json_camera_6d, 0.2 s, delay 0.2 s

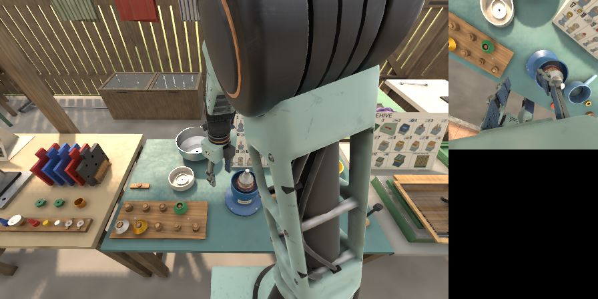R -14 89 660, 0 68 73, 68 -54 50, 70. Base. Camera 766, 0 -69 -73
{"arm": {"position": [-0.014, 0.089, 0.660], "rotation": [-0.735, -0.492, 0.467, 0.678, -0.538, 0.501], "gripper": 0.070}, "base": [0.000, 0.000, 0.000]}

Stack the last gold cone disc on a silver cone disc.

{"arm": {"position": [-0.119, 0.147, 0.673], "rotation": [-0.745, -0.486, 0.457, 0.667, -0.543, 0.509], "gripper": 0.070}, "base": [0.000, 0.000, 0.000]}
